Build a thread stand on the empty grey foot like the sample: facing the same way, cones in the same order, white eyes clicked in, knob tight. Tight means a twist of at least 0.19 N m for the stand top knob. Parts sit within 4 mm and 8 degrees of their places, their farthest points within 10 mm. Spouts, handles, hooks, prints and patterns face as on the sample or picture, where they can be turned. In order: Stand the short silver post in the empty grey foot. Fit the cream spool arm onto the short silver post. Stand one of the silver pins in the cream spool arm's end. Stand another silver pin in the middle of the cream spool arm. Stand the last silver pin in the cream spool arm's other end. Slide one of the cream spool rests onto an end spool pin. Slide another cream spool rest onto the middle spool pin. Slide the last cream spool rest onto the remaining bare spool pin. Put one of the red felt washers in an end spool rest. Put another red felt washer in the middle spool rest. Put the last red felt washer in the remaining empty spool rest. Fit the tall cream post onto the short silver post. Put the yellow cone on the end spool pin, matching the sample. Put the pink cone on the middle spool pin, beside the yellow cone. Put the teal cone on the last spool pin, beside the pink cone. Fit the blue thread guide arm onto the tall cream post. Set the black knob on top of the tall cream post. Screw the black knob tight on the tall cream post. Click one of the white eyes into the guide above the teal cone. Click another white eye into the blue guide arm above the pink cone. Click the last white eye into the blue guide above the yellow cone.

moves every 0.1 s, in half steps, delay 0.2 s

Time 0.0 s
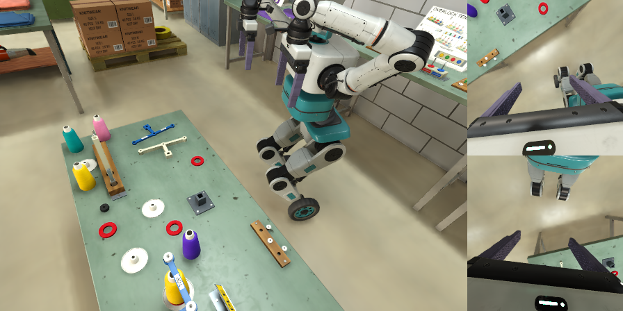C544 R521620517500600500516500401128e533566590 L551611438500600500484500599128e621561414

hold
R500494500 L500494500
R500482500e500482500 L500480500e500482500
R500464500e500464500 L500464500e500464500
R500452500e500456500 L500454500e499456502
R500452500e501458498 L500452500e499456502
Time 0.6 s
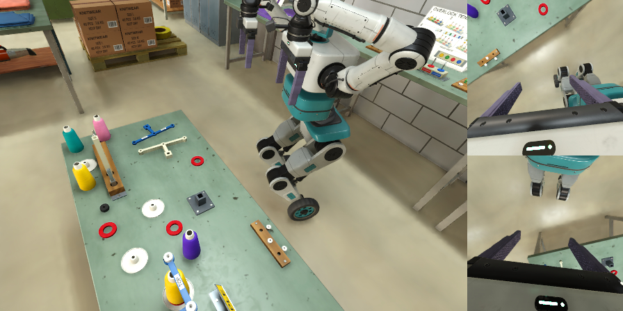C544 R521615517500600500516500401128e533562590 L551606438500600500484500599128e621557414

R500456500e501458498 L500456500e499458502
R500460500e500460500 L500462500e500460500
R500472500e497462503 L500472500e502464496
Re497478503 Le502480496
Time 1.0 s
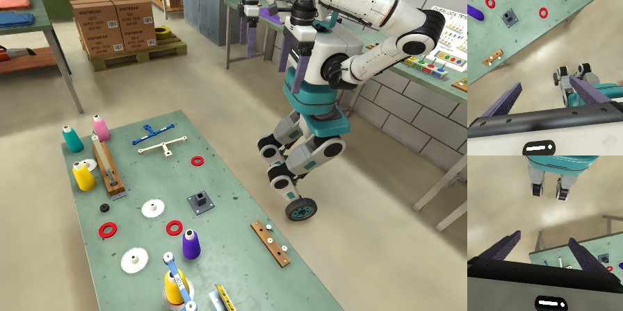C544 R521605517500600500516500401128e533553590 L551597438500600500484500599128e621547415

hold
hold
hold
hold
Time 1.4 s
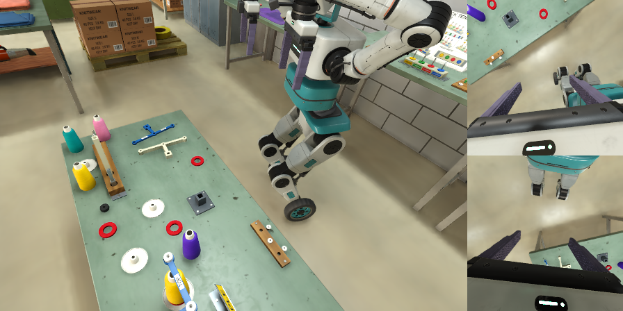C544 R521604517500600500516500401128e533550590 L551595438500600500484500599128e621545414

B500500501
B500500506
B500500516
B500500527
B500500538
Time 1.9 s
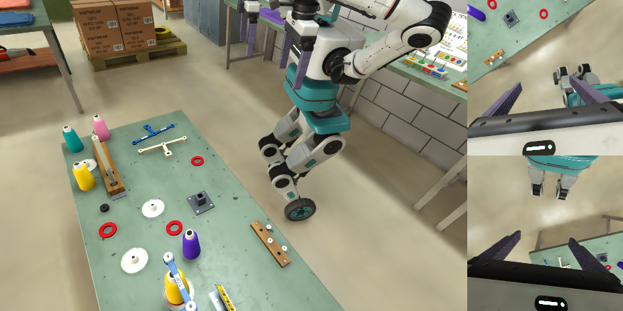C544 R521604516500600500517500401128e532550588 L553595437500600500483500599128e623545414

R501500498 L503500499 B500500547
B500500555
B500500562
B500500568
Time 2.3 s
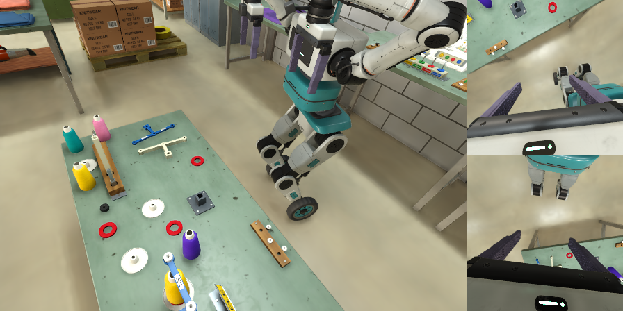C544 R524604504500600500529500404128e524550576 L565595430500600500471500596128e639545417

B500500573
R501498498 B500500577
B500500578
B500500578
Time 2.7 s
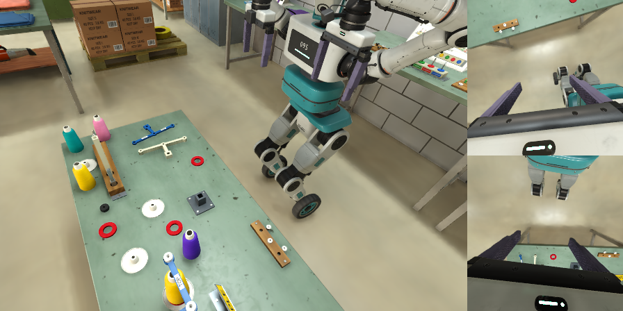C544 R531604486500600500549500413128e516550555 L587595422500600500451500587128e663545425

B500500576
B500500574
B500500569
B500500563
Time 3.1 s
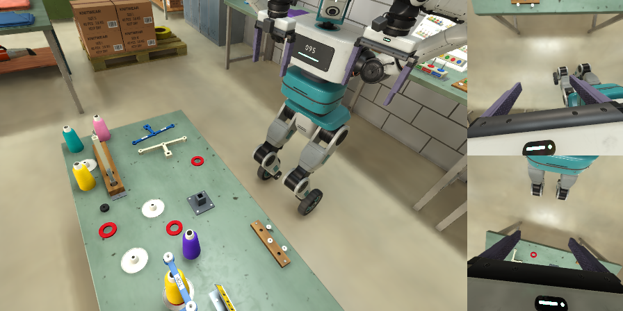C544 R543604467500600500568500427128e512550531 L613595418500600500432500573128e686545439

B500500556
B500500548
R497500501 B500500539
B500500529
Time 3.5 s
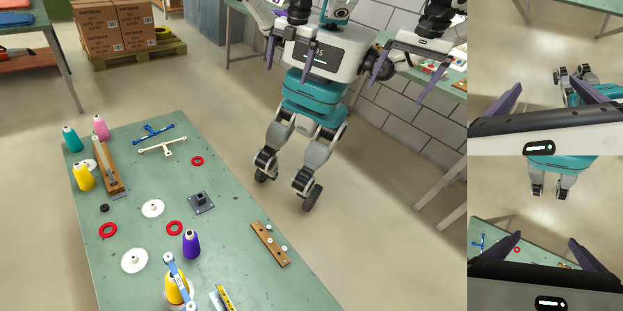C544 R556604455500600500580500441128e514550514 L633595420500600500419500559128e701545453

B500500518
L498500499 B500500508
R499500502 B504500501
B513500499
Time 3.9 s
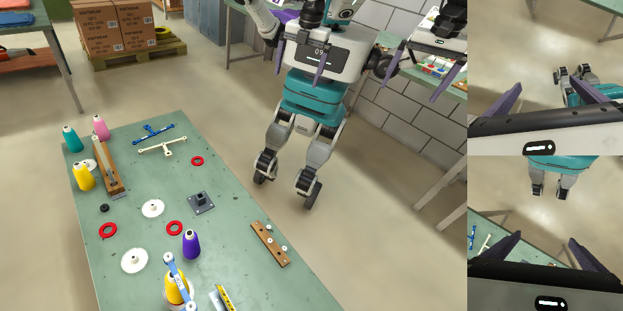C544 R562604451500600500585500447128e514550508 L642595422500600500415500553128e705545459

B523500500
B532500501
R499502497 B541500500
B549500500
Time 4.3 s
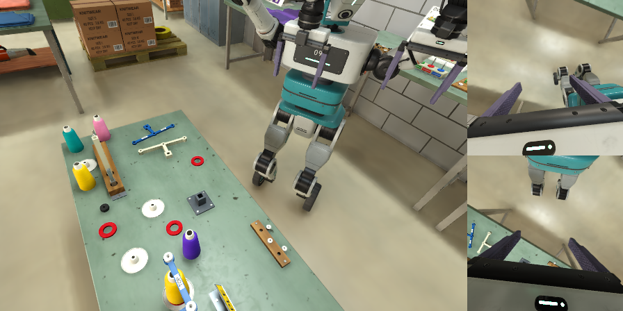C544 R558604445500600500585500447128e509550500 L638595416500600500415500553128e700545451

B555500500
B560500500
B563500500
B566500501
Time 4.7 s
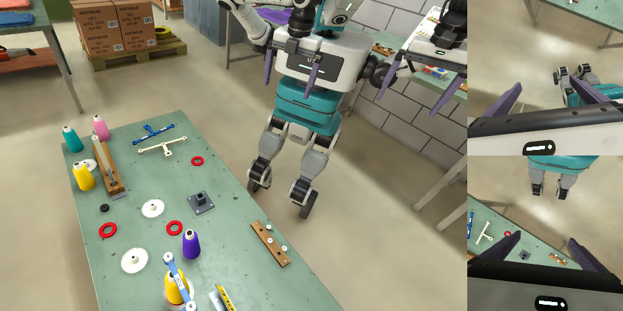C544 R546604426500600500585500447128e497550480 L626595397500600500415500553128e688545431

B567500501
B567500500
B565500500
B562500500
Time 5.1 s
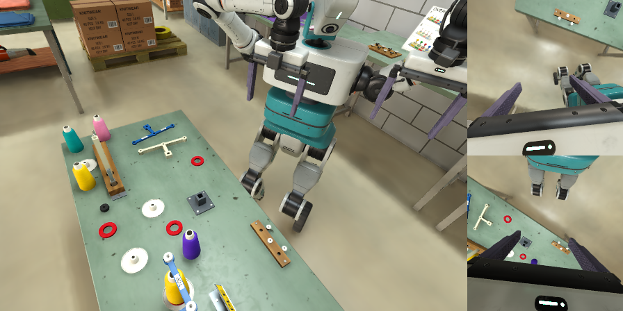C544 R531604401500600500585500447128e481550455 L611595372500600500415500553128e672545406

B557500500
B551500500
B545500500
B537500500
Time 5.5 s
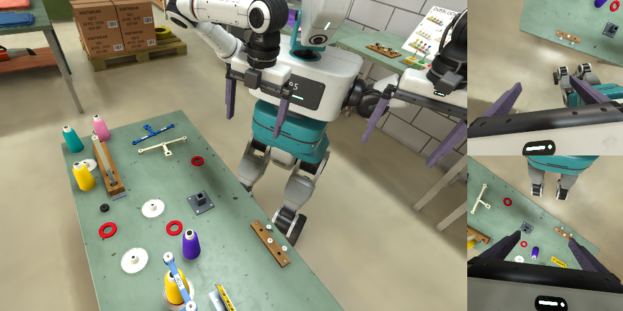C544 R517604379500600500585500447128e468550433 L597595350500600500415500553128e659545384

B528500500
B518500500
L501498503 B508500500
B501500495
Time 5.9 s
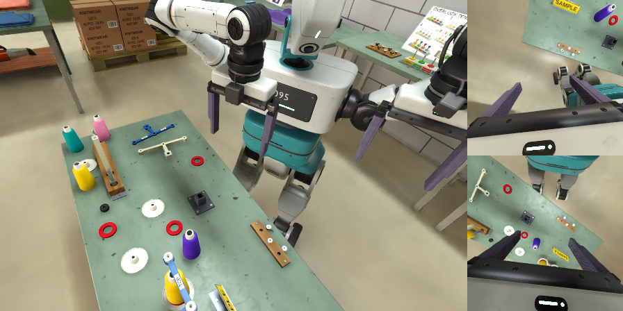C544 R509604366500600500585500447128e461550422 L589595337500600500415500553128e652545373

B499500483
B500500467
L496500498 B501500453
R496500500 B501500442
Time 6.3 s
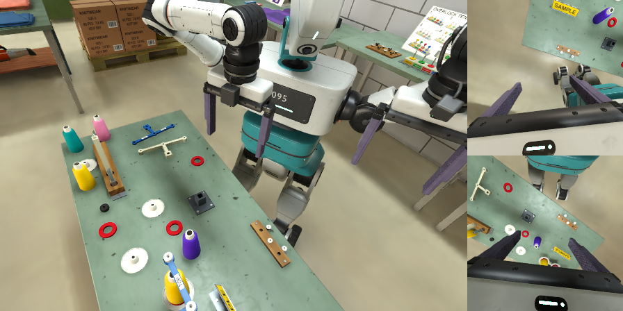C544 R506604367500600500583500444128e460550427 L585595335500600500417500556128e648545369

B500500434
R499500502 B500500430
B500500431
B500500435
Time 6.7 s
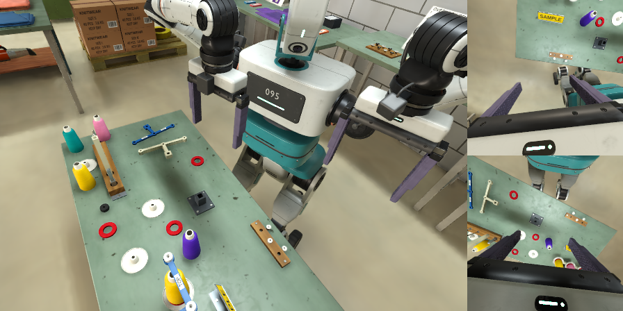C544 R493604378500600500571500430128e459550447 L564595333500600500428500570128e631545353

B500500442
L500500500 B500500452
B500500465
R501500498 B500500481
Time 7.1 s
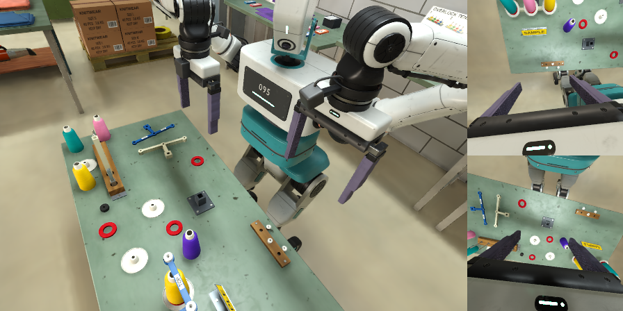C544 R482604393500600500557500418128e461551465 L543595334500600500443500582128e614545342

L503500499
hold
R501500498
hold
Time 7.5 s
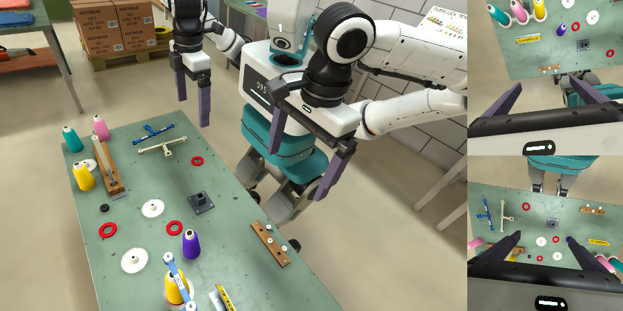C544 R479604396500600500553500415128e462551468 L538595335500600500447500585128e611545340

R500500500
hold
hold
R500486500500508500500 L500482500500498500500
R496472500500518500500 L496464494500496500500e488496497
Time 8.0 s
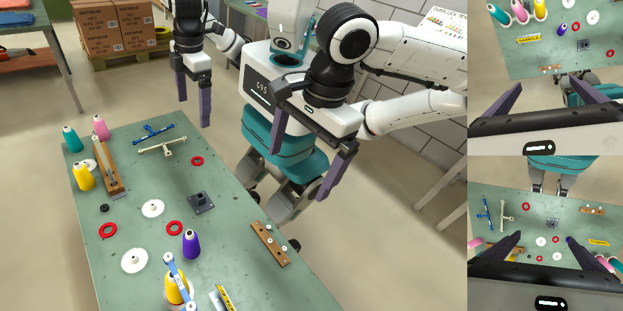C544 R480604396500600500553500415128e462550468 L538595335500600500447500585128e611545340

R482474501500534500500 L485470468500488500500e475500483
R468486499500550500500 L472494436500482500500
R460500498500558500500 L464526424500480500500
R457512499500560500500 L465550427500480500500
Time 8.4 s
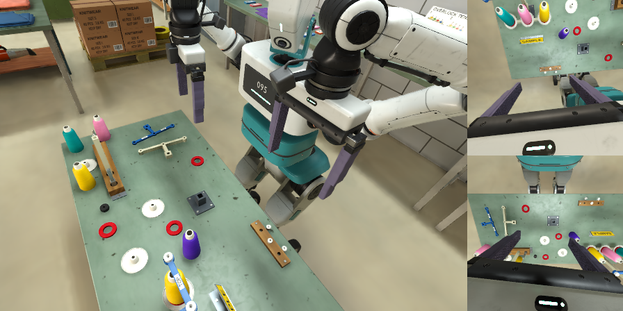C544 R476599396500600500530500405128e464548469 L535590328500600500440500580128e606544337

R460518498500560500500e501498507 L468564430500480500500
R461522499500560500500 L469570433497478501500
R461524499500560500500 L474576444497480501500
R461526501500560500500 L479574457499482502500
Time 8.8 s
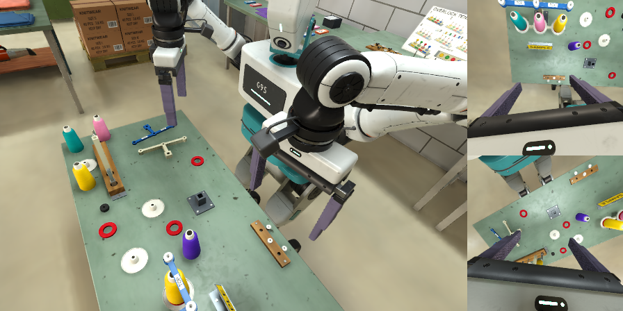C544 R467603396500600500484500401128e464548470 L528603312500600501428500570128e599547332

R463526500499558502500 L487560473500486500500
R465526501499558502500e502498501 L496538490498492499500
R465526501500560500500e503498499 L498518499
R465524501500560500500e499500497 L500506500499500502500
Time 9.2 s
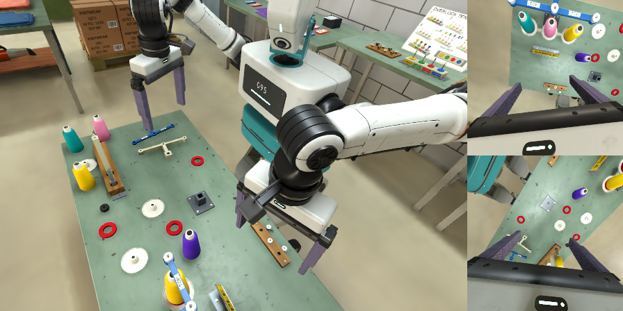C544 R459609396500600500442500418128e463549470 L525616306501600500421500562128e596550328

R464526498500558500500e497502497
R463528500500558500460
R465530501500560500460
R465528501499560502460
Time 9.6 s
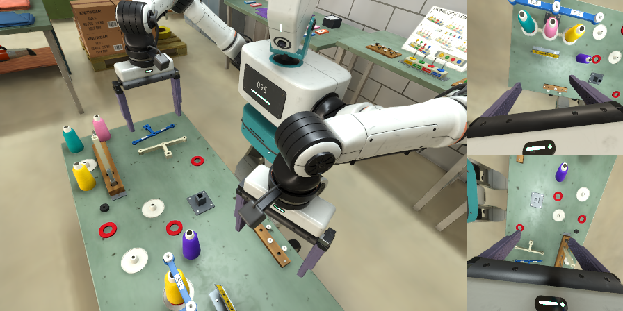C544 R451614396501600500412501452128e462549470 L525617306500600500421500562128e597550328

R466528499499558502460
R466528499500558500460
R465530501500560500460
R465528501500560500474
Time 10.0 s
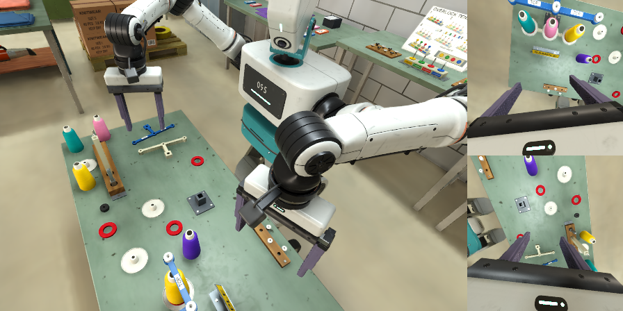C544 R443621396500600500400500496059e461551468 L525617306500600500421500562128e597550328

R466528499500560500500e489518491
R466530499500560500500e483526493
R465530501499558502500e483524495
R465528501499558502500e485522494
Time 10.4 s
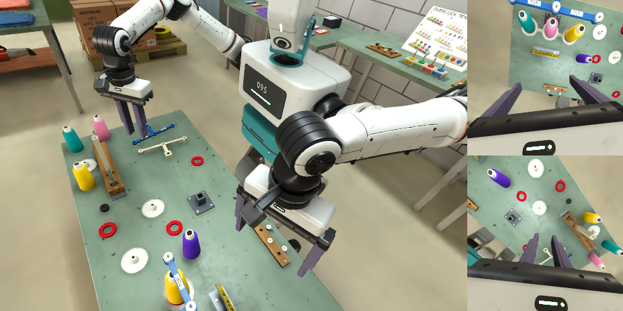C544 R435627395501600500409501541033e459555466 L525617306500600500421500562128e597550328

R466528499500560500500e483528493
R466530499500560500500e484526491
R465532501502560501500e486526492
R468530499501560503500e486528492
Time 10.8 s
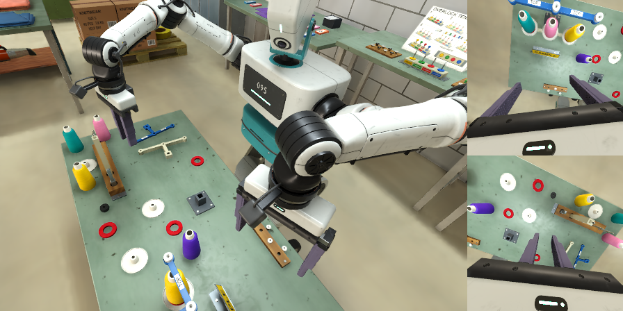C544 R428634395501600500436501577033e455561465 L525617306500600500421500562128e597550328

R468530499499560502500e489524491
R468530499500560500500e491524490
R468532499500558500500e487530490
R468532499500558500500
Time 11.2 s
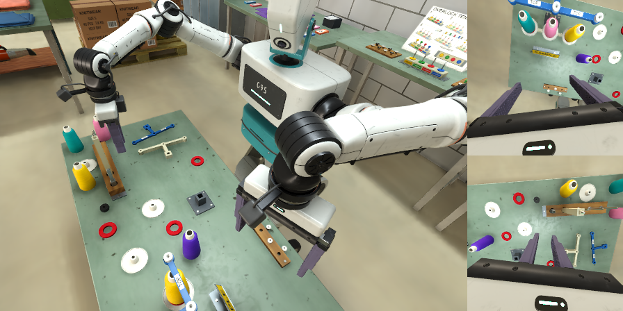C544 R421641395500600500477500597033e453567462 L525617306500600500421500562128e597550328

R468532499499560502500e491528490
R470532500499560502500e490530492
R470534500500560500500
R470534500500560500500
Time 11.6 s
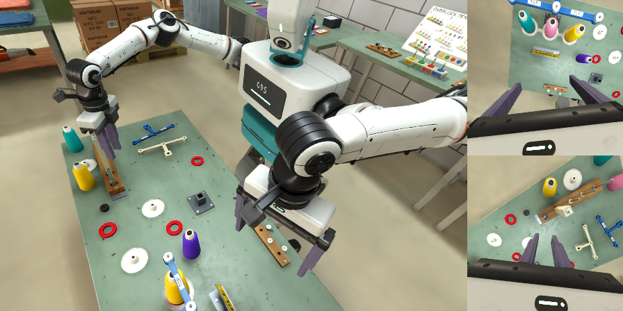C544 R414648395500600500522500598033e450573460 L525617306500600500421500562128e597550328

R472534499500560500500
R472534499500558500500e495536487
R477538499502558501500e496538488
R481538499501554503500
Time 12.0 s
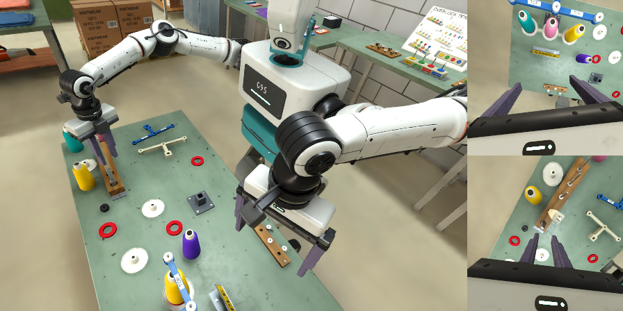C544 R407655395501600500563500578033e449580456 L525617306500600500421500562128e597550328

R487530499499540502500 L500500500
R494520500500526500500
R499510502500512500500
R500502500
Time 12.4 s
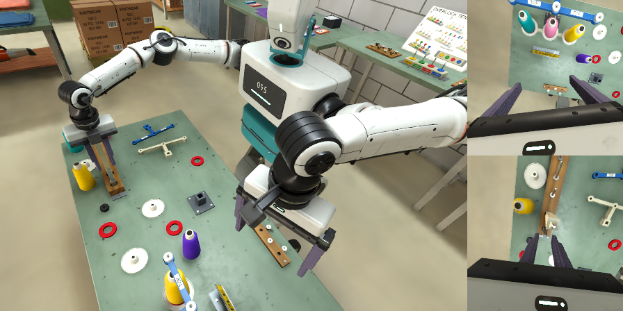C544 R404662395500600500584500554033e449585454 L525617306500600500421500562128e597550328

hold
R500500500
hold
hold
hold
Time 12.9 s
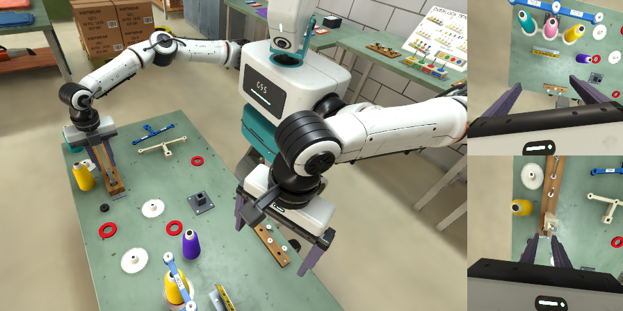C544 R404662395500600500585500553033e449585455 L525617306500600500421500562128e597550328

R500516500
R500532500
R500544500
R502546501
R501538498
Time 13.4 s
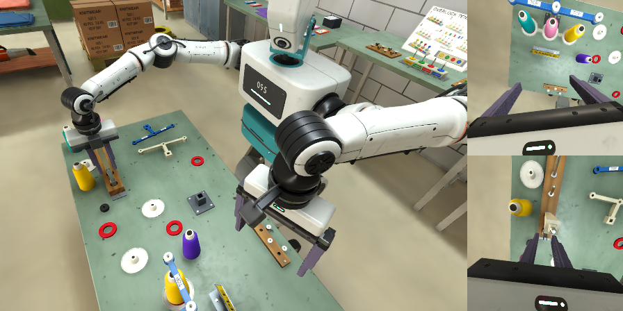C544 R404668395500600500585500553033e449588454 L525617306500600500421500562128e597550328

R500528500
R500514500
hold
hold
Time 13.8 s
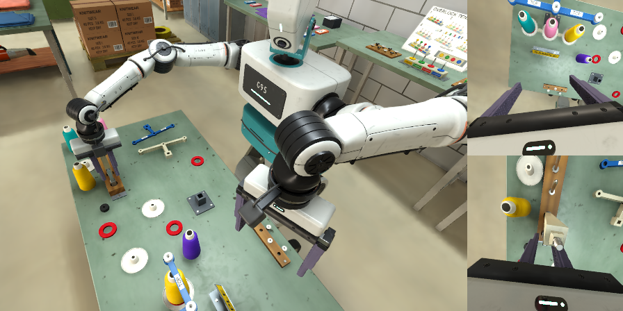C544 R404675395500600500585500553033e448591454 L525617306500600500421500562128e597550328

R501500498500500500467
hold
R500500500
hold
hold
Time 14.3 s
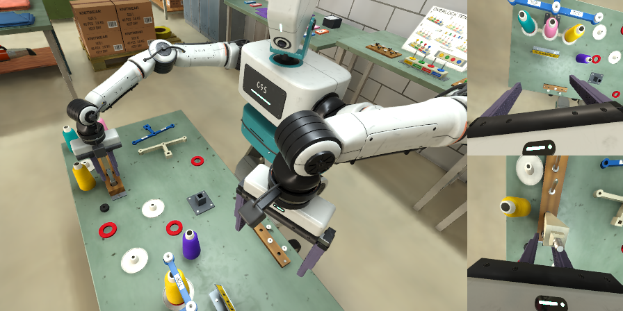C544 R405675395500600500585500553033e448591454 L525617306500600500421500562128e597550328

hold
hold
hold
R500478500
R500456500
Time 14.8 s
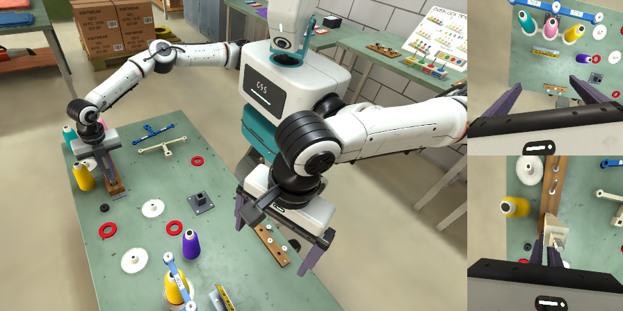C544 R404675395500600500585500553010e448591454 L525617306500600500421500562128e597550328

R503442499500494500500
R510438498500488500500
R528442496500476500500
R548452494501466498500
